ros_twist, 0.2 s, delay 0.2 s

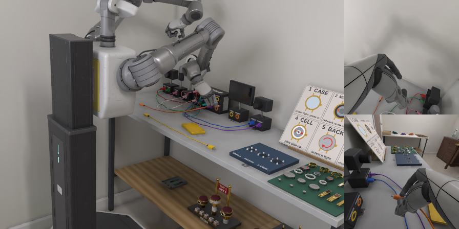R 617 -115 96, 44 -21 -87, -42 -91 0, 0, tips 18 41 122, 19 60 123, 7 49 68, -11 47 60. L 648 279 396, 40 42 -81, 72 -70 0, 16, tips 16 -28 123, 18 -74 124, 7 -47 80, -11 -43 71. Base. Camera -717 -1392 655, 60 73 -32, 78 -62 6

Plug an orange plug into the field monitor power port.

right_twist: {linear: {x: 0.077, y: -0.059, z: -0.062}, angular: {x: 0.01, y: 0.05, z: 0.58}}
right_gripper: {position: 0.000}
right_thumb: {thumb_x: -0.005, thumb_y: -0.009, thumb_z: 0.011}
right_index: {index_x: -0.003, index_y: 0.002, index_z: 0.010}
right_middle: {middle_x: 0.000, middle_y: 0.000, middle_z: 0.000}
right_ring: {ring_x: 0.000, ring_y: 0.000, ring_z: 0.000}
left_twist: {linear: {x: 0.000, y: 0.000, z: 0.000}, angular: {x: 0.00, y: 0.00, z: 0.00}}
left_gripper: {position: 0.016}
left_thumb: {thumb_x: 0.000, thumb_y: 0.000, thumb_z: 0.000}
left_index: {index_x: 0.000, index_y: 0.000, index_z: 0.000}
left_middle: {middle_x: 0.000, middle_y: 0.000, middle_z: 0.000}
left_ring: {ring_x: 0.000, ring_y: 0.000, ring_z: 0.000}
cmd_vel: {linear: {x: 0.000, y: 0.000}, angular: {z: 0.00}}
